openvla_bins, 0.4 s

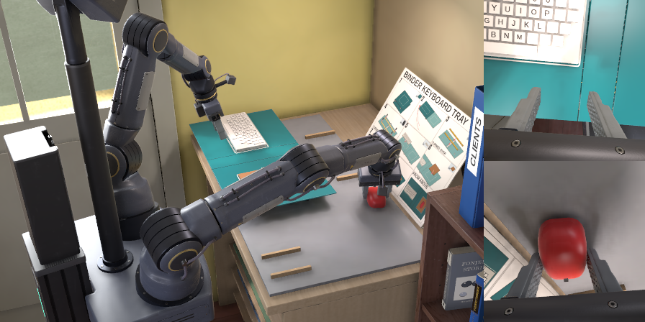R 381 92 1920, 7 58 81, -100 5 5, 51. L -68 -93 2081, 29 79 55, 29 48 -83, 55. Base. Camera 1111, -6 -86 -51

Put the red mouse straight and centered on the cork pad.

118 88 106 128 134 132 104 128 128 128 128 128 128 127 128 128 128
